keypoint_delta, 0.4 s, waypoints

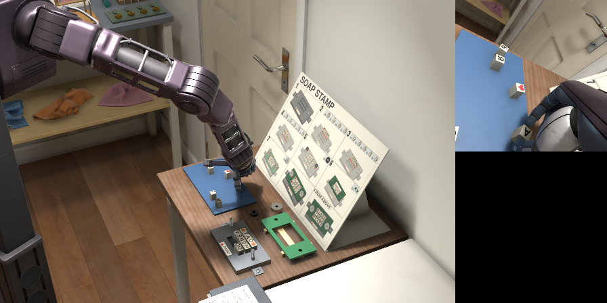R 1 1108 1441, 1 100 2, 13 -2 99, 11, tips 13 23 105, 13 56 105, 5 37 62, -9 34 55, -18 33 50. Base. Camera 1140, -1 57 82, 100 3 0

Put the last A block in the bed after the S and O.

R500500500502500511499500489t499510500i500491500m500500500r500500500l500500499 B500500500
